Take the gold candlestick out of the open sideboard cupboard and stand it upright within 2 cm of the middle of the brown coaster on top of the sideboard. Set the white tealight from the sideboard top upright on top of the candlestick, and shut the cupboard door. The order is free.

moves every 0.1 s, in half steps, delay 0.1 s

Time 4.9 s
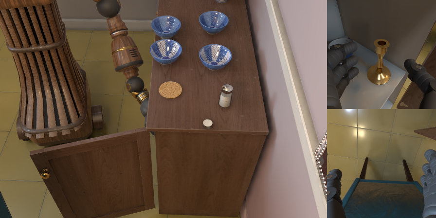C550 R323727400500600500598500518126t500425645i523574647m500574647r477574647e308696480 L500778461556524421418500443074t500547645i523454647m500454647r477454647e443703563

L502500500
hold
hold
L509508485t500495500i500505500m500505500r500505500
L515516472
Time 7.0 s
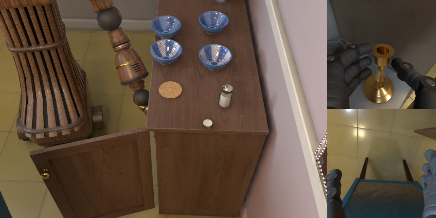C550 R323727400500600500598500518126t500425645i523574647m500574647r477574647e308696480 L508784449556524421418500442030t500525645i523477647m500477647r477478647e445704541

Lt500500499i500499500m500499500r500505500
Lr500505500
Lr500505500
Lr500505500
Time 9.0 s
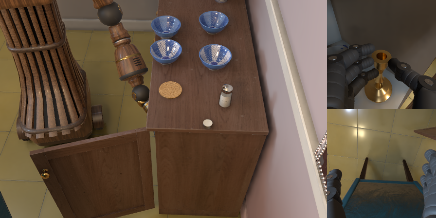C550 R322727400500600500598500518126t500425645i523574647m500574647r477574647e308696480 L507779450556524421418501442023t500520644i523480646m500480646r477489645e445704549

Lt500508501i500493501m500493501r500485501
Lt500507501r500485501
Li500496500
Lt500503501m500498500
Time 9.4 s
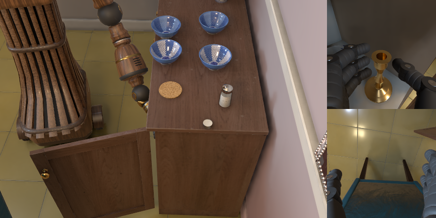C550 R322727400500600500598500518126t500425645i523574647m500574647r477574647e308696480 L507779450556524421418501442036t500527644i523473647m500473647r477475646e445704549

hold
Lt500502500i500499500r500499500
L500500500t500501500
L500504498
L503510494500500502500
L505514495
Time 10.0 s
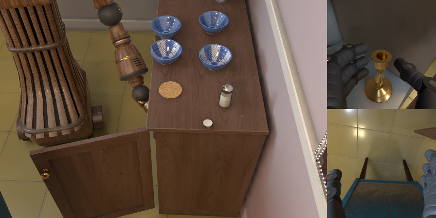C550 R322727400500600500598500518126t500425645i523574647m500574647r477574647e308696480 L507779450556524421418501442040t500530645i523472646m500472647r477472646e445704549

L505514495
L503514492
L503516494
L503512494
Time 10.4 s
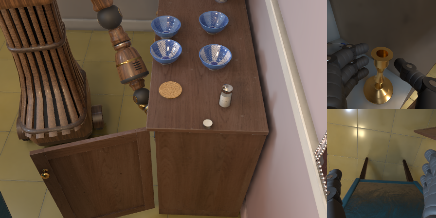C550 R323727400500600500598500518126t500425645i523574647m500574647r477574647e308696480 L508782449556524421418500442040t500530645i523472646m500472647r477472646e445704543

L501508496
L500504498
hold
hold
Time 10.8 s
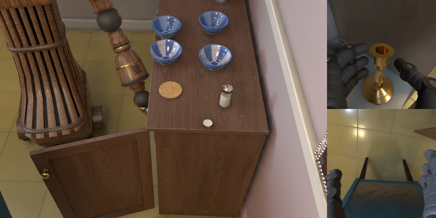C550 R322727400500600500598500518126t500425645i523574647m500574647r477574647e308696480 L509785448556524421418500442040t500530645i523472646m500472647r477472646e445704538

hold
Lt500495500i500504500m500505500r500505500
hold
Lt500495500i500504500m500505500r500505500
Lt500495500i500504500m500505500r500505500
Lt500495500i500504500m500505500r500505500
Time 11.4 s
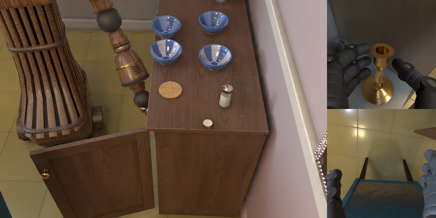C550 R322727400500600500598500518126t500425645i523574647m500574647r477574647e308696480 L509785448556524421418500442032t500526645i523475646m500476647r477476646e446704538

Lt500495500i500499500m500505500r500505500
Lt500501500m500500499r500505500
Lt500501500m500500499r500505500
Lr500505500
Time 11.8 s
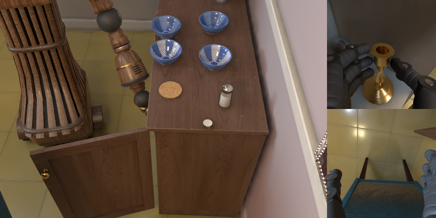C550 R323727400500600500598500518126t500425645i523574647m500574647r477574647e308696480 L509785448556524421418500442027t500523645i523475647m500478647r477482646e446704538

Lt500498499r500500499
Lt500492498i500503499m500503499r500501499
Lt500488496i500505499m500506499r500503498
Lt500487496i500506499m500507499r500505499
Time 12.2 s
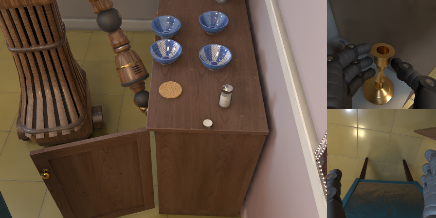C550 R323727400500600500598500518126t500425645i523574647m500574647r477574647e308696480 L509785448556524421418500442028t500523645i523475646m500478646r477484646e446704538

Lm500507498r500506498
Lt500490497i500506499
Li500507499m500505499r500505499
Lt500491497i500507498
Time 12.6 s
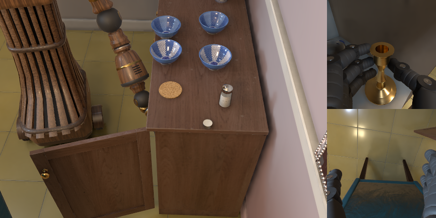C550 R323727400500600500598500518126t500425645i523574647m500574647r477574647e308696480 L509785448556524421418500442019t500518644i523476646m500482646r477486646e446704538

Lt500490497r500505499
hold
Lt500489496i500508498m500505498r500506498
Lm500506498
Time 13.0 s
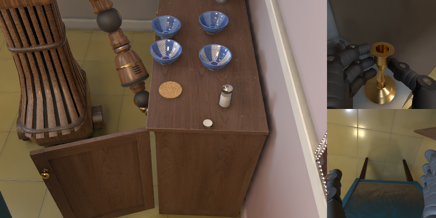C550 R323727400500600500598500518126t500425645i523574647m500574647r477574647e308696480 L509785448556524421418500442018t500518644i523477646m500482646r477486646e446704538

Lt500488496i500509498r500507498
hold
Lt500487495m500506498
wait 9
L500496500
hold
hold
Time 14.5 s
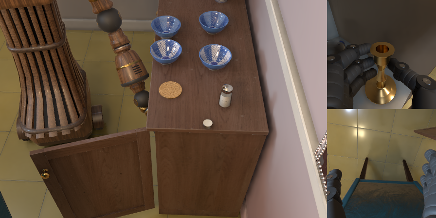C550 R323727400500600500598500518126t500425645i523574647m500574647r477574647e308696480 L509784448556524421418500442018t500518644i523477647m500482646r477486646e446704538

L500498502
L500496502
L499490504
L497480506
L497476508
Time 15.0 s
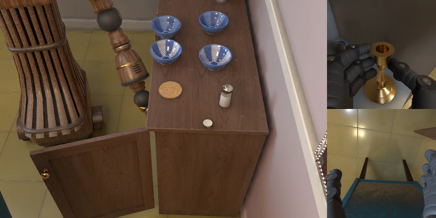C550 R323727400500600500598500518126t500425645i523574647m500574647r477574647e308696480 L509784448556524421418500442018t500518644i523477647m500482646r477486646e446704540

L495474505t500485494i500510497m500507498r500508497
L495482503i500511497
hold
hold
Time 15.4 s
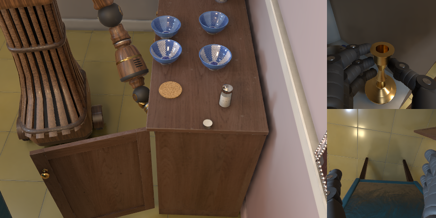C550 R323727400500600500598500518126t500425645i523574647m500574647r477574647e308696480 L508779449556525421418500442018t500518644i523477647m500482646r477486646e446704548

hold
L489494504502502498500
L474488509505504495500
L450484517505504495500
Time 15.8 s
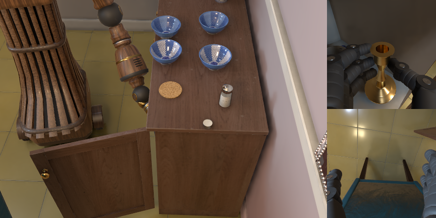C550 R323727400500600500598500518126t500425645i523574647m500574647r477574647e308696480 L507779449556525421418501443017t500518644i523477647m500483646r477487646e445704549

L428480517503504496500
L414482517500504498500
L410484512498504500500
L409488510
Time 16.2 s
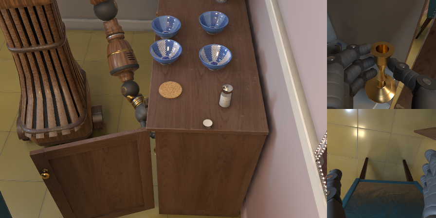C550 R323727400500600500598500518126t500425645i523574647m500574647r477574647e308696480 L493776453554526420416505445017t500518644i523477647m500483646r477487646e438705560

L411490508
L413490509500502500500
L420490506
L440492503
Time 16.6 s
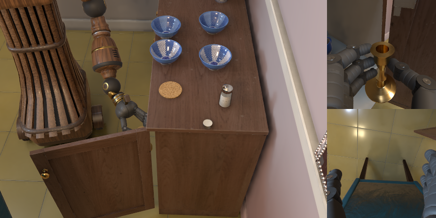C550 R323727400500600500598500518126t500425645i523574647m500574647r477574647e308696480 L473774455553526419416504446017t500518644i523477647m500483646r477487646e426706567

L463494503
L482496501
hold
hold
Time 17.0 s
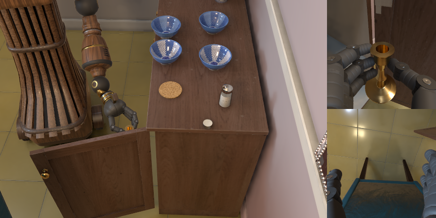C550 R323727400500600500598500518126t500425645i523574647m500574647r477574647e308696480 L463773455553526419416504446017t500518644i523477647m500483646r477487646e419706569

hold
R500496500 L500494500
R500486500e500488500 L500484500e502486502
R500470500e500472500 L500470502e500470500
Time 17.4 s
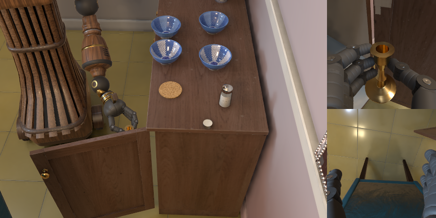C550 R323726400500600500598500518126t500425645i523574647m500574647r477574647e308696480 L463772455553526419416504447017t500518644i523477647m500483646r477487646e419706569

R500458502e500460500 L500458502e500460502
R500450502e500458498 L500448502e501458506
R500450500e500458498 L500448500e501458506
R500456500e500458498 L500456500e500460502
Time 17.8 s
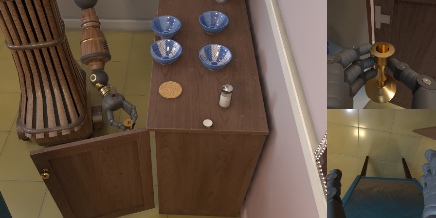C550 R323717400500600500598500518126t500425645i523574647m500574647r477574647e308688479 L463762455552526419416504447017t500518644i523477647m500483646r477487646e419698570

R500462500e500460500 L500460500e500460498
R500460500e500460500 L500458500e500460500
R500460502e500460500 L500458500e500460500
R500460502e500460500 L500458500e500460500
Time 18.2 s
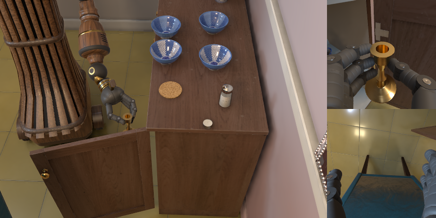C550 R323708400500600500598500518126t500425645i523574647m500574647r477574647e308679479 L463753455552526419416504447017t500518644i523477647m500483646r477487646e419689570

R500460500e500460500 L500458500e500460500
R500458500e500460500 L500458500e500460500
R498464500e500460502 L500464500e501460496
R498478500e499468504 L500476500e501466492
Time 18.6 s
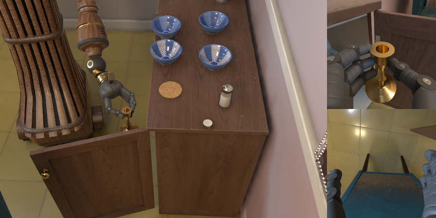C550 R323699400500600500598500518126t500425645i523574647m500574647r477574647e308671479 L463745455552526419416504447017t500518644i523477647m500483646r477487646e419680570

R500492502
hold
hold
hold
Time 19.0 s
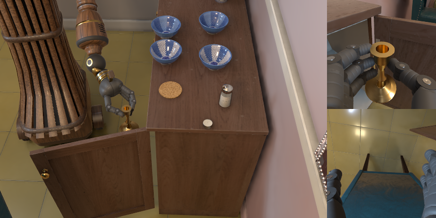C550 R323697400500600500598500518126t500425645i523574647m500574647r477574647e308666480 L464743455553526419416504447017t500518644i523477647m500483646r477487646e419676569

hold
L497484506500498500500
L496466509500494498500
L496446513500488500500
L495426515500484500500
